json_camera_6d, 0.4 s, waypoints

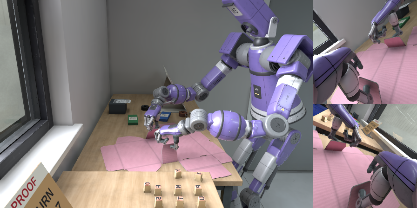R -17 139 1209, -5 100 6, -44 3 -90, 31, tips 16 15 107, 16 77 108, 6 44 74, -10 40 66. L 38 187 1064, -22 86 46, 89 37 -28, 29, tips 15 -16 107, 16 -77 108, 6 -44 74, -10 -40 66. Base. Camera 569, 2 -95 -31
{"right": {"position": [-0.017, 0.139, 1.209], "rotation": [0.899, 0.073, -0.432, -0.435, 0.028, -0.900], "gripper": 0.031, "thumb": [0.016, 0.015, 0.107], "index": [0.016, 0.077, 0.108], "middle": [0.006, 0.044, 0.074], "ring": [-0.010, 0.040, 0.066]}, "left": {"position": [0.038, 0.187, 1.064], "rotation": [0.407, -0.347, 0.845, 0.887, 0.370, -0.276], "gripper": 0.029, "thumb": [0.015, -0.016, 0.107], "index": [0.016, -0.077, 0.108], "middle": [0.006, -0.044, 0.074], "ring": [-0.010, -0.040, 0.066]}, "base": [0.000, 0.000, 0.000]}

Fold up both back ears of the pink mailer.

{"right": {"position": [-0.013, 0.185, 1.200], "rotation": [0.756, 0.080, -0.649, -0.654, 0.091, -0.751], "gripper": 0.030, "thumb": [0.015, 0.015, 0.106], "index": [0.016, 0.077, 0.108], "middle": [0.006, 0.044, 0.075], "ring": [-0.010, 0.040, 0.066]}, "left": {"position": [0.025, 0.220, 1.096], "rotation": [0.165, -0.425, 0.890, 0.978, 0.190, -0.090], "gripper": 0.028, "thumb": [0.016, -0.016, 0.106], "index": [0.016, -0.077, 0.108], "middle": [0.006, -0.044, 0.074], "ring": [-0.010, -0.040, 0.066]}, "base": [0.000, 0.000, 0.000]}
